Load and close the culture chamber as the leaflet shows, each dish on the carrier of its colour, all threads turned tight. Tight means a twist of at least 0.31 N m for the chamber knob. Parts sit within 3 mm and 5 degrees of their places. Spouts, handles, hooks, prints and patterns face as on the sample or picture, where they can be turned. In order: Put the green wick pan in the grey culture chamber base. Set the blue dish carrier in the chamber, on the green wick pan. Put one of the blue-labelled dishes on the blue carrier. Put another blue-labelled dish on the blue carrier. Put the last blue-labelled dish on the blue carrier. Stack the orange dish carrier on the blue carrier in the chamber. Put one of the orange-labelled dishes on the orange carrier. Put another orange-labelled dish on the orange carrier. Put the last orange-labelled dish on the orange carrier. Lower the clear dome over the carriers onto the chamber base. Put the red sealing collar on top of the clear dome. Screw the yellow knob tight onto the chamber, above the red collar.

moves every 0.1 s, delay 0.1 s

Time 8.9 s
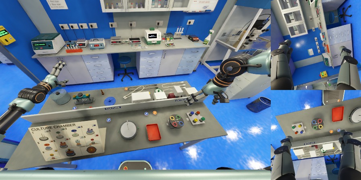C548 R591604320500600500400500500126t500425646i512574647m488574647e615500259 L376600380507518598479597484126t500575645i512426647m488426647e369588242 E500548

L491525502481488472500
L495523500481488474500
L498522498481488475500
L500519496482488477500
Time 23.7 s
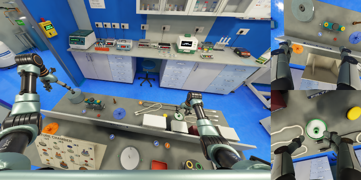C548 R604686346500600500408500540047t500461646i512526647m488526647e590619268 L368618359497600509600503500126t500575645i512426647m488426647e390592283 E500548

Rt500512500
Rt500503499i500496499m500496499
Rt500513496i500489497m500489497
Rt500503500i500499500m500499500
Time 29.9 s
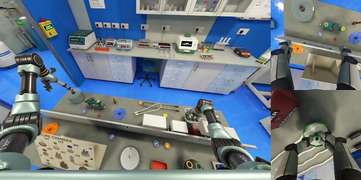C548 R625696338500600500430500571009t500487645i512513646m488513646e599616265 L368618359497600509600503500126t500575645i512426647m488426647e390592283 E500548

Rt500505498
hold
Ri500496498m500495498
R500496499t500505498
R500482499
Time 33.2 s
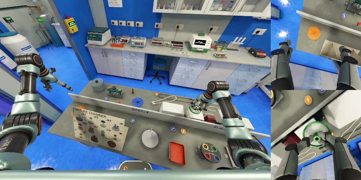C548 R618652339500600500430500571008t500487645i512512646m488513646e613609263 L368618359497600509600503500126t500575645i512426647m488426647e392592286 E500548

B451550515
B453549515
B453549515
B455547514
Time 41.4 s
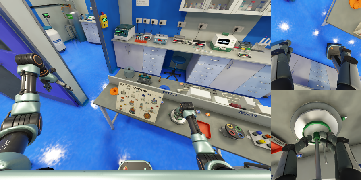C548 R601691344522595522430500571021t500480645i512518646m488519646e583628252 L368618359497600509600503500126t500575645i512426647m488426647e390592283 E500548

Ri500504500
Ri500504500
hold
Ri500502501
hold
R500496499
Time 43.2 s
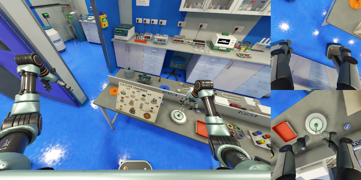C548 R601654344500600500430499571034t500474645i512525646m488525647e597616267 L368618359497600509600503500126t500575645i512426647m488426647e390592283 E500548

hold
R500500499
R500501499
R500501499
hold
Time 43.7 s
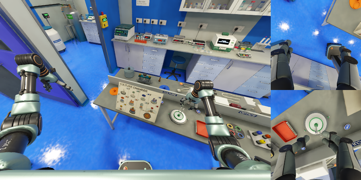C548 R601655344500600500430499571034t500474645i512525646m488525647e597616267 L368618359497600509600503500126t500575645i512426647m488426647e390592283 E500548

R500500499
hold
hold
B502499501
B509497504
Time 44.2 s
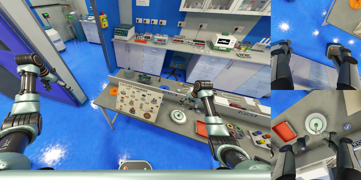C548 R601655344500600500430500571034t500474645i512525646m488525647e597617267 L368618359497600509600503500126t500575645i512426647m488426647e390592283 E500548

B520495507
B530492511
B539489514
B546487517
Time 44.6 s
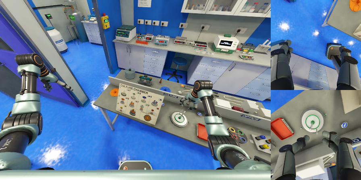C548 R602654346500600501430499571034t500474645i512525646m488525647e597617270 L368618360497600510600503500126t500575645i512426647m488426647e391592286 E500548

B551486519
B554485520
B556485521
B556485521
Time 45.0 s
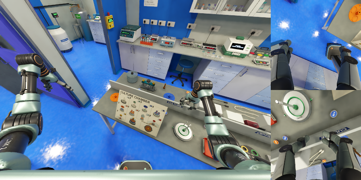C548 R601655344500600500430499571034t500474645i512525646m488525647e596616267 L368619359497600509600503500126t500575645i512426647m488426647e390592283 E500548

B553486520
B548487518
B543488516
B536490514
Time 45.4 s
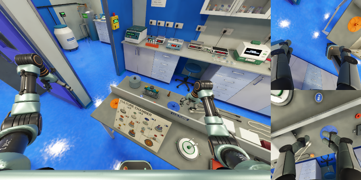C548 R601655344500600500430500571034t500474645i512525646m488525647e597616265 L368619358497600509600503500126t500575645i512426647m488426647e389592282 E500548

B525493510
B516495507
hold
hold
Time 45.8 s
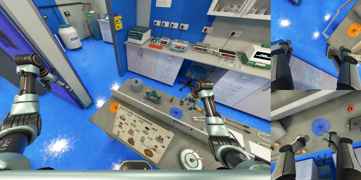C548 R601655343500600500430500571034t500474645i512525646m488525647e597616264 L368619358497600509600503500126t500575645i512426647m488426647e389592281 E500548

hold
hold
hold
hold
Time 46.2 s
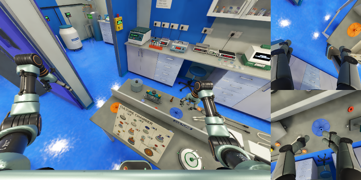C548 R601655344500600501430499571034t500474645i512525646m488525647e597617268 L368618359497600509600503500126t500575645i512426647m488426647e390592284 E500548

R501515507
R500528511
R499537515500499500500 L500498496
R499540517
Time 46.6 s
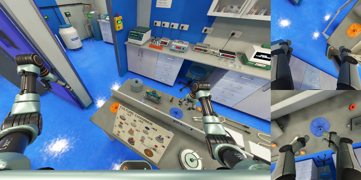C548 R601661347499600500430500571034t500474645i512525646m488525647e594617268 L368618359497600509600503500126t500575645i512426647m488426647e390592283 E500548

R500537516
R500534514
R500528509
R500522504501499500500
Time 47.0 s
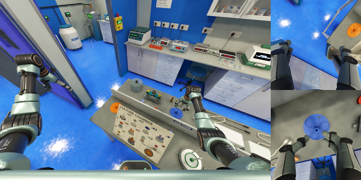C548 R601678354499600499429500571034t500474645i512525646m488525647e587616276 L368618359497600509600503500126t500575645i512426647m488426647e390592283 E500548

R501512501
R501503499
hold
hold
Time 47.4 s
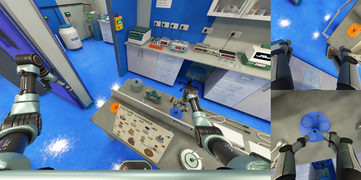C548 R601684356499600500429499570034t500474645i512525646m488525647e586615278 L368618359497600509600503500126t500575645i512426647m488426647e390592283 E500548

hold
hold
R501499498
R501498498
hold
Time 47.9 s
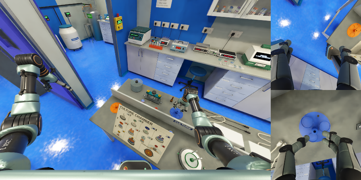C548 R601684356499600500429499570034t500474645i512525646m488525647e586615278 L368618359497600509600503500126t500575645i512426647m488426647e390592283 E500548

hold
hold
R501509496
R501519494
R500521494
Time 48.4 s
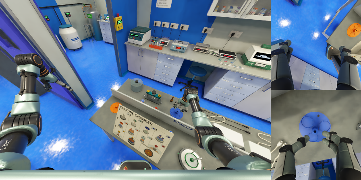C548 R602686355499600500429499570034t500474645i512525646m488525647e586615278 L368618359497600509600503500126t500575645i512426647m488426647e390592283 E500548

R500517497
R500512498
R500508499
R500504499
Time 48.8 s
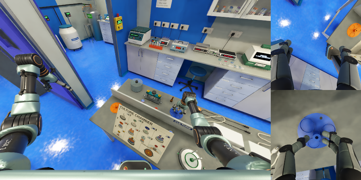C548 R602694354499600500429500570034t500474645i512525646m488525647e584615279 L368618359497600509600503500126t500575645i512426647m488426647e390592283 E500548

hold
hold
Rt500504500i500497500m500496500
Rt500505500i500496500m500495500
Rt500505500m500495500
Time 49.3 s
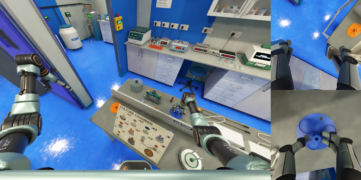C548 R601695354499600500429499570033t500474645i512524646m488524647e584615279 L368618359497600509600503500126t500575645i512426647m488426647e390592283 E500548

Rt500505500i500496500m500495500
Rt500505500i500496500m500495500
Rt500505500i500496500m500495500
Rt500505500i500496500m500495500
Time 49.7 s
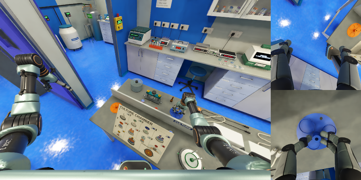C548 R601695354499600500429499570021t500481645i512520646m488518647e584615279 L368618359497600509600503500126t500575645i512426647m488426647e390592283 E500548

Rt500505500i500496500m500495500
Rt500500499i500496500m500499500
Rt500501499i500501500m500498499
Rt500505498i500498499m500496498
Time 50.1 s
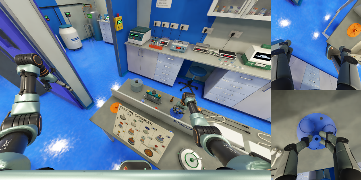C548 R602695354499600500429499570015t500483646i512516647m488515647e584615279 L368618359497600509600503500126t500575645i512426647m488426647e390592283 E500548

Rt500510497i500496498m500493497
Rt500511496i500493498m500492497
R500499499
hold
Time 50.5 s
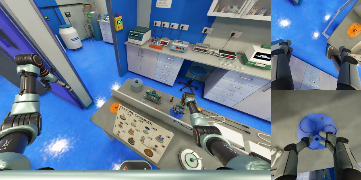C548 R601695354499600500429499570012t500485645i512515646m488515646e584615279 L368618359497600509600503500126t500575645i512426647m488426647e390592283 E500548

hold
R501482498500500499500m500492497
R503467497500502499500
R506464495500510500500
R508469493500518501500
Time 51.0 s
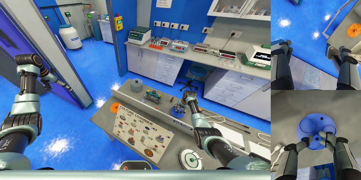C548 R602688354501600500430500571012t500485645i512515646m488515647e586616276 L368618359497600509600503500126t500575645i512426647m488426647e390592283 E500548

R511475492500525500500
R511481492500530500500
R512484492500532501500
R513485491500532501500
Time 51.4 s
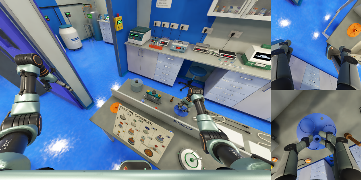C548 R606677351501600501459500591012t500485645i512515646m488515647e591617272 L368618359497600509600503500126t500575645i512426647m488426647e390592283 E500548

R513485491500532500500
R513484490499533500500
R512484491500532500500
R513484491500532500500
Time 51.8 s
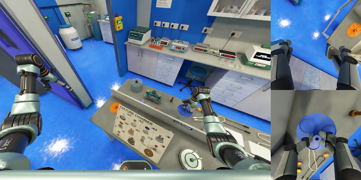C548 R611671348500600500506500600012t500485645i512515646m488515647e597615269 L368618359497600509600503500126t500575645i512426647m488426647e390592283 E500548

R513485491500532500500
R512485490500532501500
R512485490500532501500
R513484491500533500500
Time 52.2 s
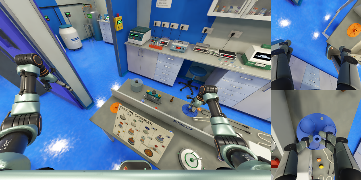C548 R617665344500600500552500585012t500485645i512515646m488515647e603613266 L368618359497600509600503500126t500575645i512426647m488426647e390592283 E500548

R513484491500532500500
R513484490500532500500
R512485491500532500500
R512485491500532500500
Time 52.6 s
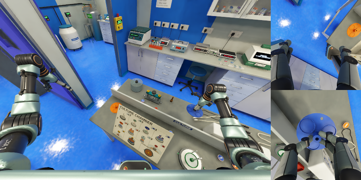C548 R622658341500600500586500550012t500486645i512515646m488515647e609610262 L368618359497600509600503500126t500575645i512426647m488426647e390592283 E500548

R513484491500532500500
R512485491500530500500
R507490494500519500500
R502496497
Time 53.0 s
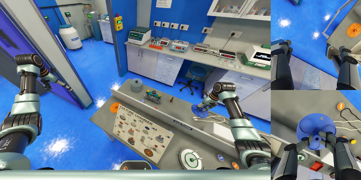C548 R628652337500600500600500505012t500486645i512515646m488515647e615605259 L368618359497600509600503500126t500575645i512426647m488426647e389592283 E500548

hold
hold
hold
hold
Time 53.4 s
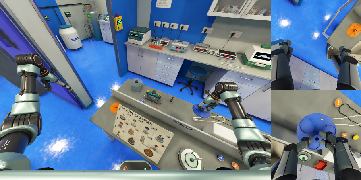C548 R628652337500600500600500500012t500486645i512515646m488515647e616605259 L368618359497600509600503500126t500575645i512426647m488426647e390592283 E500548

hold
R499498498
hold
Rt500508497i500493497
hold
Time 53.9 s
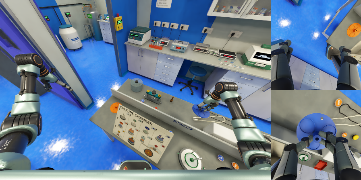C548 R628652337500600500600500500012t500486645i512515646m488515647e616605259 L368618359497600509600503500126t500575645i512426647m488426647e389592283 E500548

hold
B497501499
B488504496
B477508491
